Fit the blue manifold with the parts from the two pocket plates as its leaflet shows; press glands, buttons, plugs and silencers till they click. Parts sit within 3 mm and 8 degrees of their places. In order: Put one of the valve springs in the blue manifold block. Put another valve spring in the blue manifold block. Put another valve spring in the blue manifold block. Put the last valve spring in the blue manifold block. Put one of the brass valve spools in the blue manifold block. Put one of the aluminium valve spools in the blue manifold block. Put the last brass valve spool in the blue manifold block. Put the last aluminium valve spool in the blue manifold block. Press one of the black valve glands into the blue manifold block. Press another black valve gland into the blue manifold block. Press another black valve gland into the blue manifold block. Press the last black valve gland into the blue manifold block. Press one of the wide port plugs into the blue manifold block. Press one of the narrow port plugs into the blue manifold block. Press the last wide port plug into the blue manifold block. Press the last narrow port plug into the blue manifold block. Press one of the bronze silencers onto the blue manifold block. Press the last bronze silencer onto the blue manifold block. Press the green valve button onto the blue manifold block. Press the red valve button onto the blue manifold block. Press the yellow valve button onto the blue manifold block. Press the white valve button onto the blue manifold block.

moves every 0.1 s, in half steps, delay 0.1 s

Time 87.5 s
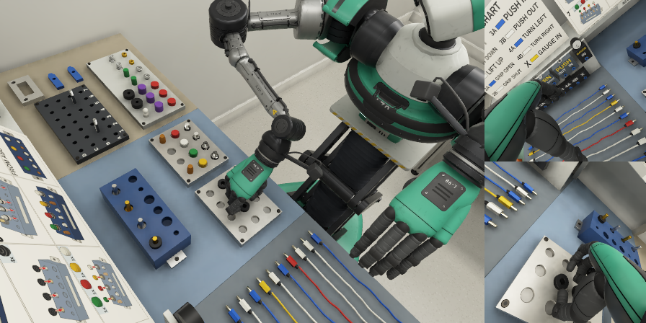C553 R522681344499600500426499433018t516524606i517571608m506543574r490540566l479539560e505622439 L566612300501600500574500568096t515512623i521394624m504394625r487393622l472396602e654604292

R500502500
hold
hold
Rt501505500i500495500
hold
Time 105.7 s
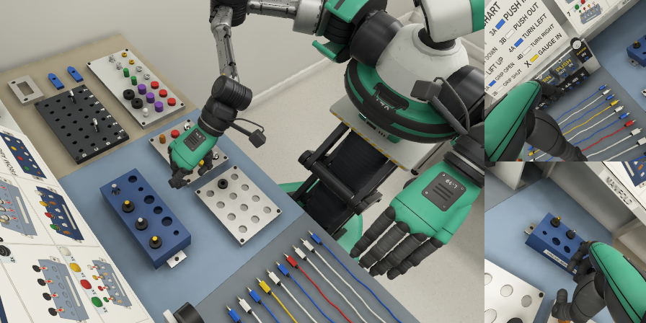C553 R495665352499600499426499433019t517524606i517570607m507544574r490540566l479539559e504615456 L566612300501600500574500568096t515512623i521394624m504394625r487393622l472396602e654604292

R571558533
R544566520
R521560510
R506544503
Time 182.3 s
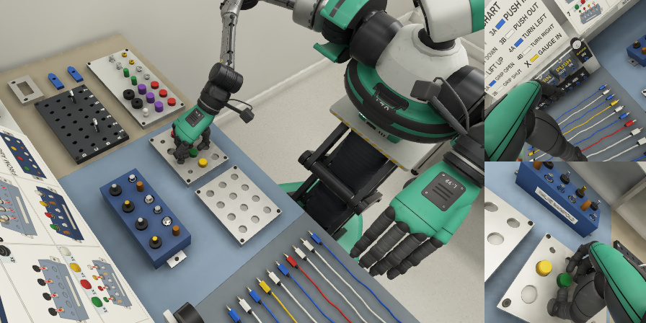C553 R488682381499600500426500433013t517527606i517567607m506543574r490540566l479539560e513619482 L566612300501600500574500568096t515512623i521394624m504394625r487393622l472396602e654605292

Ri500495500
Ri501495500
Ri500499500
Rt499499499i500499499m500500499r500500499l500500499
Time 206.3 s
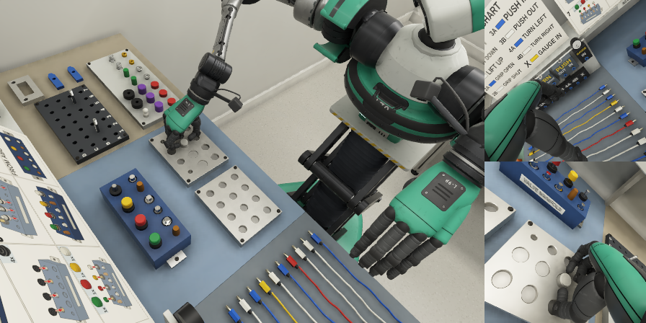C553 R481681389499600500426499433012t517528606i518566607m506544574r490540566l479539560e516617488 L566612300501600500574500568096t515512623i521394624m504394625r487393622l472396602e654605292

Ri500495500
Ri500500501
Rt499499499i500499499
Rt500502499i501497498m500500498r500501498l500501498
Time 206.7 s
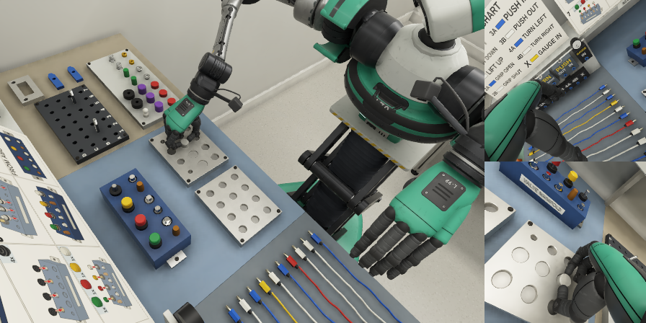C553 R481681389499600500426499433010t518529606i518563608m506544574r490540566l479539560e516617488 L566612300501600500574500568096t515512623i521394624m504394625r487393622l472396602e654605292

Rt500504498i501495497m500500497r500500497l501500497
Rm500500497r500500497l501501497
Rt500503499i500495499m500500497r500500497l501501497
Rt500504499i501494498m500500497r500500497
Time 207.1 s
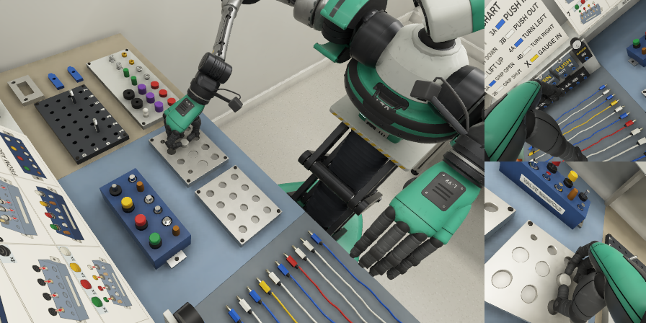C553 R481681389499600500426499433008t518530606i518563607m506544571r490540563l479540557e516617488 L566612300501600500574500568096t515512623i521394624m504394625r487393622l472396602e654605292

Rm500500497r500500497l500500498
Rm500500497r500500497l500500498
R500496500
R500488500m500500497r500501498l500501498
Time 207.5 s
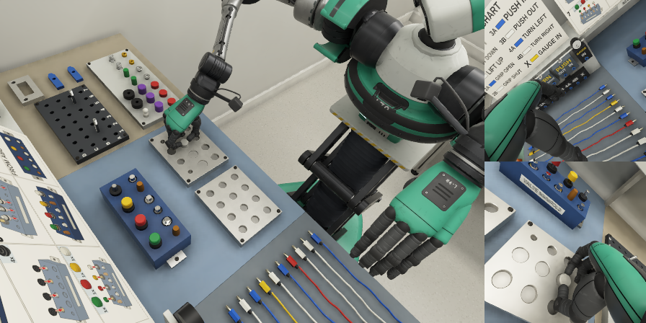C553 R481681389499600500426500433008t518530606i518563608m507544567r490540559l479540554e516617488 L566612300501600500574500568096t515512623i521394624m504394625r487393622l472396602e654605292

R499472498
R498454496
R489434488t501505497i501493497m500501498r500501498l500501499
R479424473
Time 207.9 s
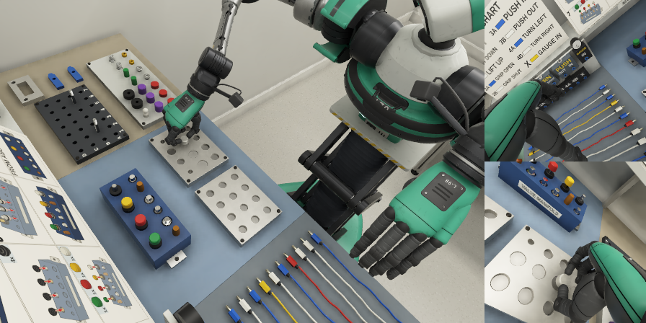C553 R481674388499600500426499433008t518530606i518562608m507544564r490541558l478541552e516616488 L566612300501600500574500568096t515512623i521394624m504394625r487393622l472396602e654605292

R463432451e471488452
R451450431r499501499l500500499e461490430
R441472420e460494415
R438490415
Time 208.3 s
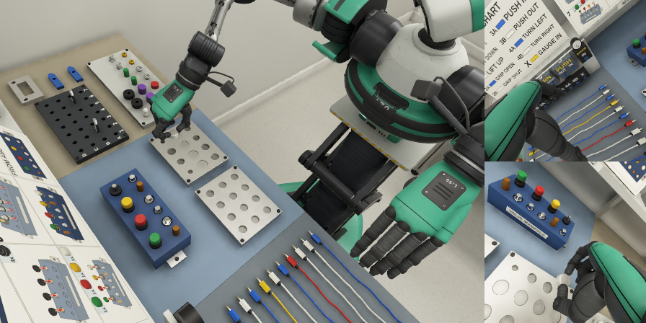C553 R472662377500600500426500433008t519531606i518563608m507545563r490542556l478542551e509614475 L566612300501600500574500568096t515512623i521394624m504394625r487393622l472396602e654604292

R438498415
R438500415
R436500416
R439502417e490500399
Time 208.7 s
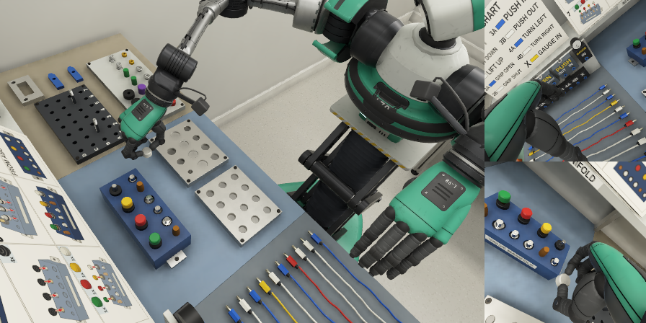C553 R459661360500600500426500433008t519531606i518563608m507545563r489543556l478542551e504615454 L566612300501600500574500568096t515512623i521394624m504394625r487393622l472396602e654604292

R446506427e497498407
R455508440499500503500
R472514463
R486518482
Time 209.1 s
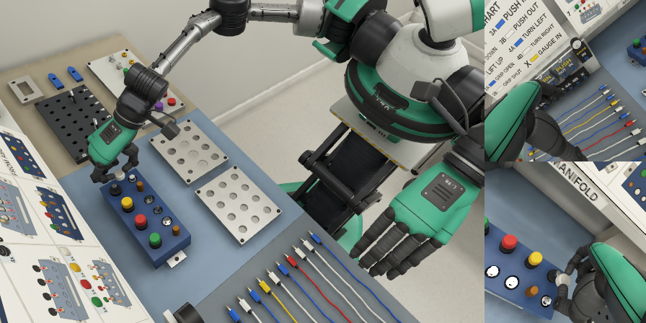C553 R449662346500600501426501433008t519531606i518563608m507545563r489543556l478542551e504615438 L566612300501600500574500568096t515512623i521394624m504394625r487393622l472396602e654604292

R495514496t499504498
hold
hold
hold
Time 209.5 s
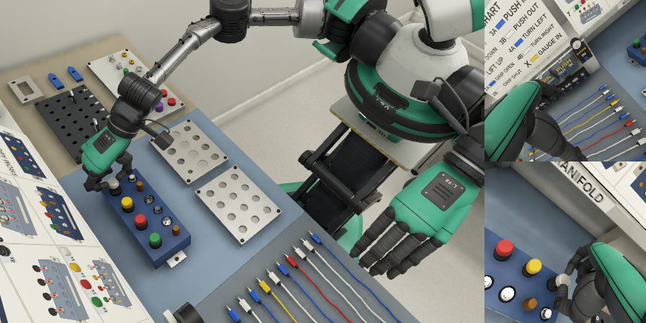C553 R448664344500600500426500433008t518531606i518563608m507545563r489543556l478542551e504616437 L566612300501600500574500568096t515512623i521394624m504394625r487393622l472396602e654604292

hold
R499502503501500502500
R499504503503500501500
R500508500
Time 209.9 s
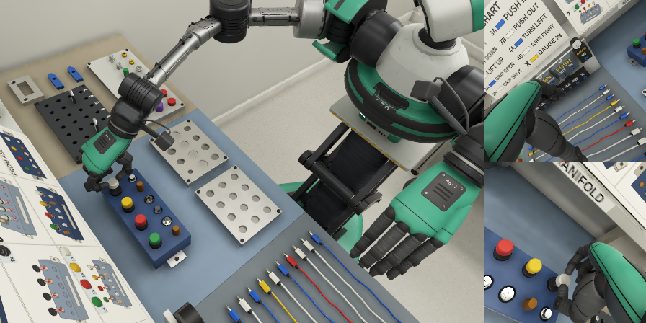C553 R448665345499600501426500433008t518531606i518563608m507545563r489543556l478542551e504616437 L566612300501600500574500568096t515512623i521394624m504394625r487393622l472396602e654604292

R500510500
R500512500
R500510500
R502510499
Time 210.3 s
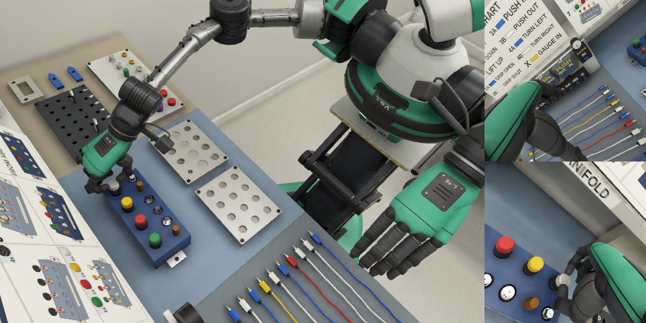C553 R448667345499600501426500433008t518531606i518563608m507545563r489543556l478542551e504617436 L566612300501600500574500568096t515512623i521394624m504394625r487393622l472396602e654604292

R500510500
R501514502
R501516502
hold
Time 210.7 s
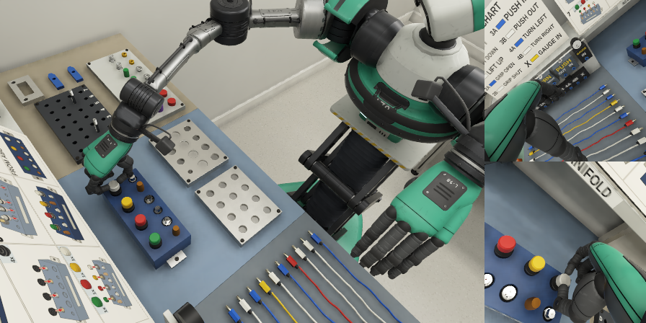C553 R448668345499600501426500433008t518531606i518563608m507545563r489543556l478542551e505617436 L566612300501600500574500568096t515512623i521394624m504394625r487393622l472396602e654604292

hold
R498510501t500503499i501494498
R498506501t500501500i500498500
R500502500t500499500i500501500
R500496500t500498500
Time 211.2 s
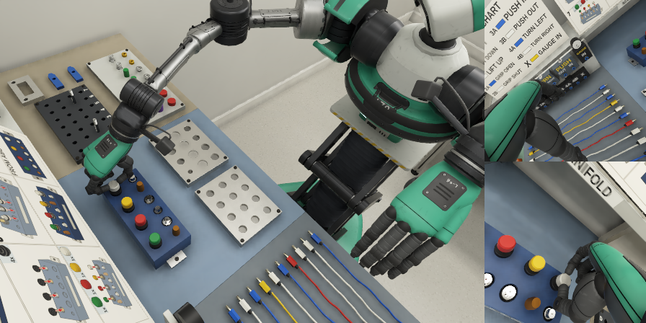C553 R448668345499600501426500433008t518531606i518563608m507545563r489543556l478542551e505617436 L566612300501600500574500568096t515512623i521394624m504394625r487393622l472396602e654604292

R498482501t500497500i500502500
R502460504t500497501i500503500
R508432511t499494501i499507500m500499504r500498502l500499501
R517416525t498490501i498511500m500498507r500498506l501498505
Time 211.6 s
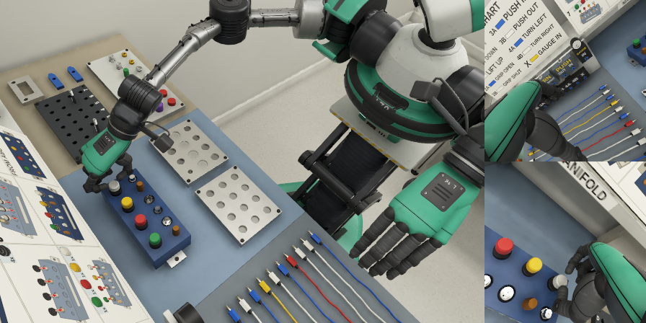C553 R448663345499600501426500433013t518527606i518566608m507545563r489543556l478542551e504615438 L566612300501600500574500568096t515512623i521394624m504394625r487393622l472396602e654604292

R531414547t498488502i498512501m500498508r500500505l501499504e496464558
R548428565m500500506r500500503l501498504e499468580
R558444580m500501504r500500502l501498503
R563458587r500500502
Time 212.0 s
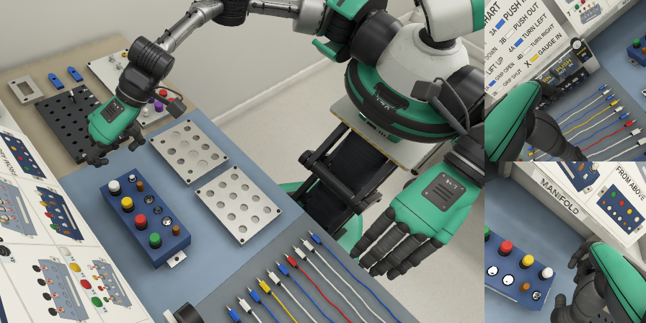C553 R455646355498600501426499433031t516515608i516579609m507543572r490541561l478539556e504609453 L566612300501600500574500567096t515512623i521394624m504394625r487393622l472396602e654604292

R565464590499500498500m500500502r500500502l500500502
R565466590r500500502
R562468585r500500502l500500501
R556472577r500500502l501500501
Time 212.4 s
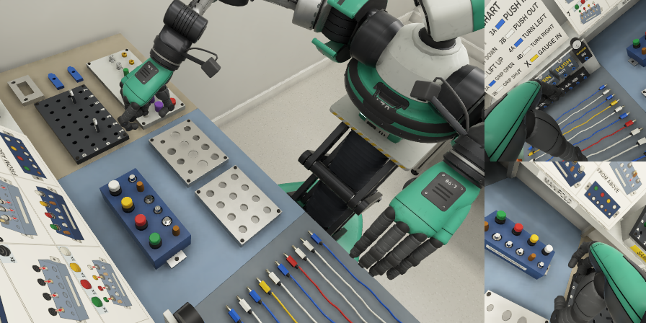C553 R468639373498600500426498433032t516514608i516579609m507544574r490541564l478539558e509609473 L566612300501600500574500568096t515512623i521394624m504394625r487393622l472396602e654604292

R544478558
R529486539r500499501l500501501
R515494519
hold
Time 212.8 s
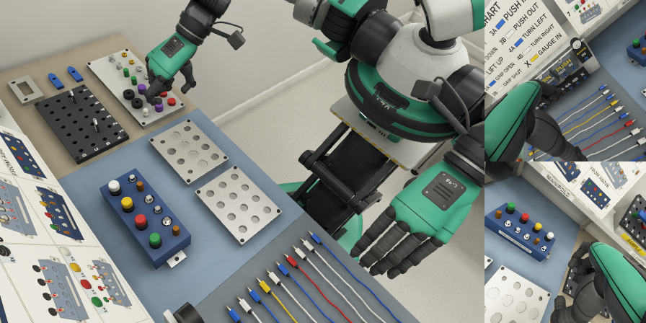C553 R476635384498600500426499433032t516514608i516579609m506544574r490540566l479539559e513609481 L566612300501600500574500568096t515512623i521394624m504394625r487393622l472396602e654604292

hold
hold
hold
hold
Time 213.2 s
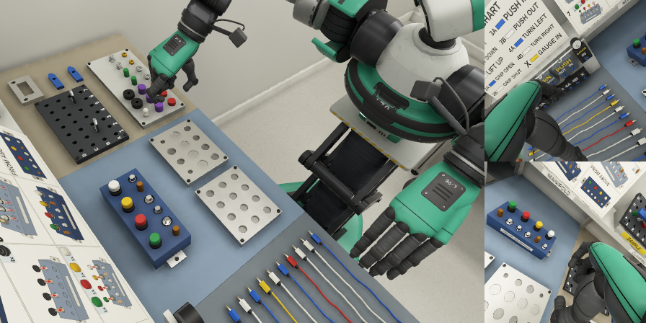C553 R477635384499600500426499433032t516514608i516579609m506544574r490540566l478539560e513609481 L566612300501600500574500568096t515512623i521394624m504394625r487393622l472396602e654604292

hold
hold
hold
hold
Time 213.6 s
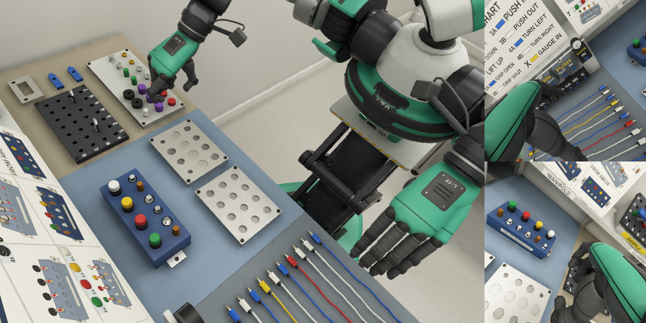C553 R477635384499600500426500433032t516514608i516579609m506544574r490540566l478539560e513609481 L566612300501600500574500568096t515512623i521394624m504394625r487393622l472396602e654604292

hold
hold
hold
hold
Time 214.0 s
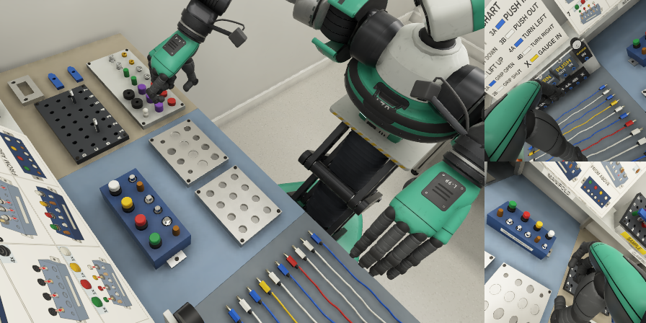C553 R477635384499600500426500433032t516514608i516579609m506544574r490540566l478539560e513609481 L566612300501600500574500568096t515512623i521394624m504394625r487393622l472396602e654604292

done
